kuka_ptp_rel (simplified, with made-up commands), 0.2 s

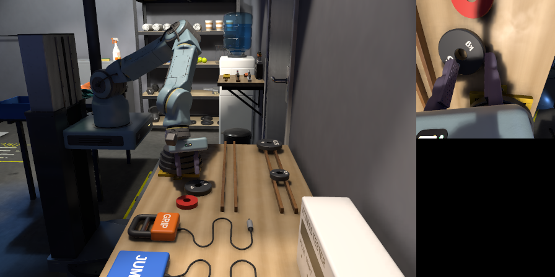R joints 20 61 -53 94 61 42 143, 428 -504 58, 12 -36 -93, -98 -21 -4, 37. Torso joints 510. Base. Camera 560 -1329 424, -7 95 -31, 100 7 -1

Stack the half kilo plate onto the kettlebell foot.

PTP_REL {A1 -0.54, A2 1.15, A3 -0.84, A4 -1.09, A5 -1.24, A6 0.14, A7 1.87}
